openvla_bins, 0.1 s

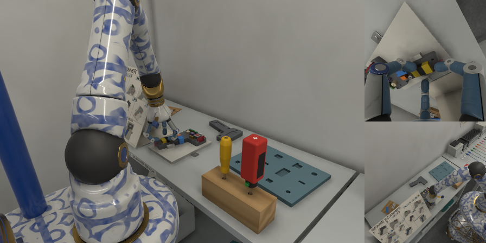R -69 65 973, 15 86 48, -84 -15 53, 40, tips 0 -28 132, 25 14 132, -24 14 132. Base. Camera 1303, -5 -91 -42

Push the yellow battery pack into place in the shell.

128 125 127 128 128 128 75 128 128 128 128 128 128 128 128 128 128 128 128
